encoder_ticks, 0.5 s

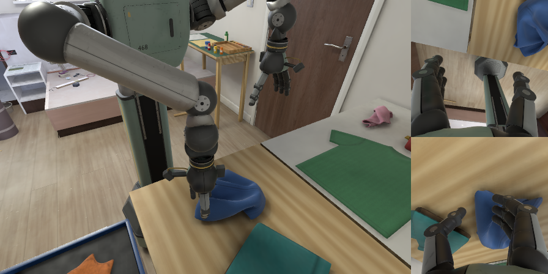R joints 100 19 -123 83 -62 12 3, 590 -135 78, 1 0 -100, -88 48 -1, 49, tips 0 -35 145, 23 32 146, 0 32 146, -23 32 146. L joints 128 41 -121 115 -74 23 -110, 482 223 263, 0 0 -100, 0 -100 0, 126, tips 0 76 145, 23 -74 147, 0 -74 147, -23 -74 147. Torso joints 752. Base. Camera 910 -364 594, -65 48 -59, 60 80 0
3187,2264,653,2987,1345,2189,2080,49,0,-35,145,23,32,146,0,32,146,-23,32,146,3506,2516,671,3361,1204,2312,794,126,0,76,145,23,-74,147,0,-74,147,-23,-74,147,752,0,0,2048

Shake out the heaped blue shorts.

3167,2252,649,2964,1355,2183,2079,49,0,-35,145,23,33,147,0,33,147,-23,33,147,3506,2516,671,3361,1204,2312,794,126,0,76,145,23,-74,147,0,-74,147,-23,-74,147,752,0,0,2048
